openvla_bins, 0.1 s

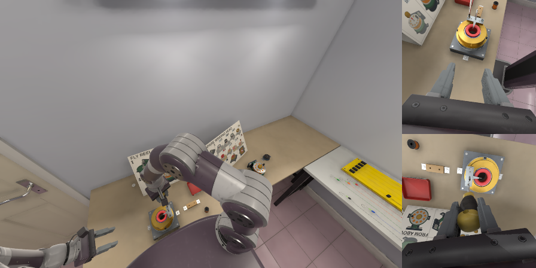R -193 312 670, -1 72 69, -71 48 -51, 32. L -392 456 592, 55 23 80, 56 61 -56, 50. Base. Camera 944, 0 -73 -69

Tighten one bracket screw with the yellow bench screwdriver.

127 128 128 127 159 158 1 128 128 128 128 128 128 136 128 128 128
